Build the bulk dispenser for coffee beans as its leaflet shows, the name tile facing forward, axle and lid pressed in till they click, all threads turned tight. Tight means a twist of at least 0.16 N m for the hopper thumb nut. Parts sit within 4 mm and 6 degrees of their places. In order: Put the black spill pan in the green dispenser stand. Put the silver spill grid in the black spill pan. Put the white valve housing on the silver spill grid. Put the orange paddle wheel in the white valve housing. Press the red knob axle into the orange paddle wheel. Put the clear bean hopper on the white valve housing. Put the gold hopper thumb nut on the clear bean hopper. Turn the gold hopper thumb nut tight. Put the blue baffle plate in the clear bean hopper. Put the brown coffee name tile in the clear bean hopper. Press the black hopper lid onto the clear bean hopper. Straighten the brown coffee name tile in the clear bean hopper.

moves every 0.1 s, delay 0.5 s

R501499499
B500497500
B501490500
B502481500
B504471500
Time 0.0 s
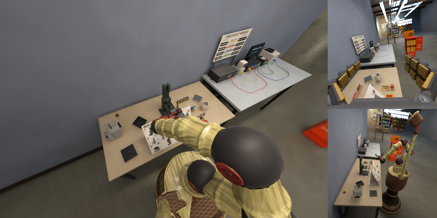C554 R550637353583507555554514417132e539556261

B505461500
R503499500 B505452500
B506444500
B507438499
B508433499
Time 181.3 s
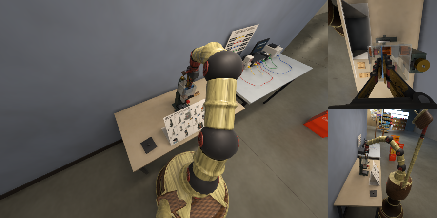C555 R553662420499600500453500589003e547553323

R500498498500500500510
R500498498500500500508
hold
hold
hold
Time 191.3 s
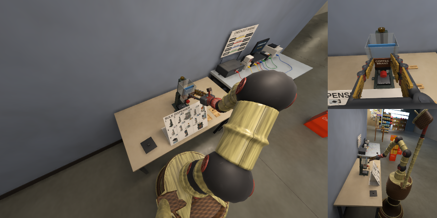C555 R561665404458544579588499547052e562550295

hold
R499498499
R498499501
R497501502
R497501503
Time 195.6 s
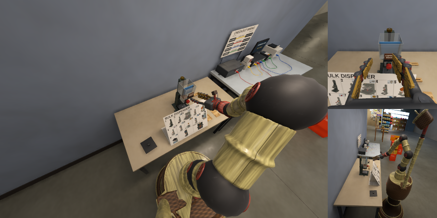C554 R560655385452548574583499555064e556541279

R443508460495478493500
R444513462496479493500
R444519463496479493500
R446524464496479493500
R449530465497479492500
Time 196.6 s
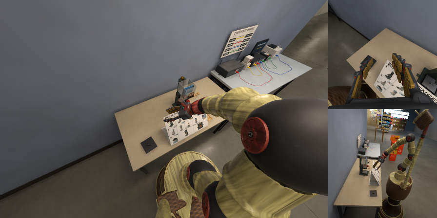C554 R505659345434573520528499596064e542534260

R478559484501481493500
R485557488501484494500
R491551491502488496500
R496539494502493498500
R499525496501496499500
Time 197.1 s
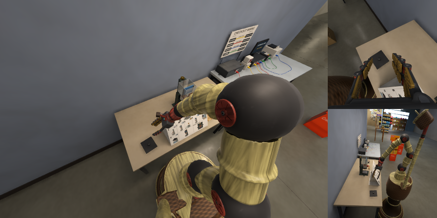C554 R483682332444583496493500600064e536538278

R500511498
hold
hold
R501499500501500500500
hold
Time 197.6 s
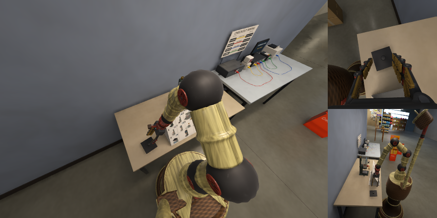C554 R475709326455588484469501595064e524552299

R500502499500500500484
R496511498
R492521498
R489527497501500500500
R488529497
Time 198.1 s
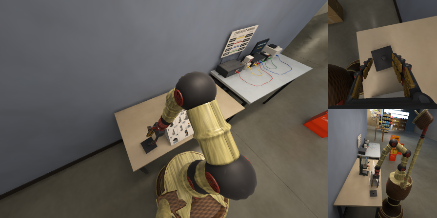C554 R475712326456588484467501594063e522555301

R490527496
R492524497
R495518498
R497515499
R500513499
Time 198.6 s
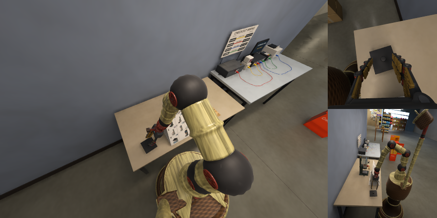C554 R471720326456588484467501594061e518561305

R501511499
hold
R501501500
hold
hold
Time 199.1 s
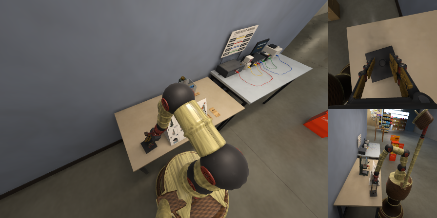C554 R467732325456588484467500594048e513571309

R501499499500500500460
R501499499500500500460
R501499499500500500460
hold
hold
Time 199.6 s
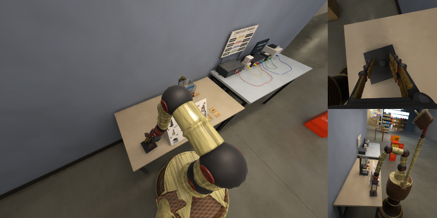C554 R467735325456588485467500594047e513574310

R501500499500500500460
R501500499500500500462
hold
R501499500499500500500
hold
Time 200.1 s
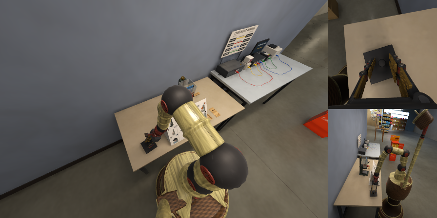C554 R467735325456588485467499594041e513574310

hold
hold
R501496499
R501488499
R501479500
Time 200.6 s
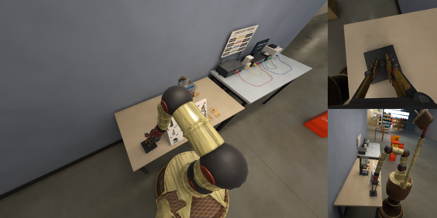C554 R467735325456588485467499594024e513574310

R501477500
R501481500
R500489499
hold
hold
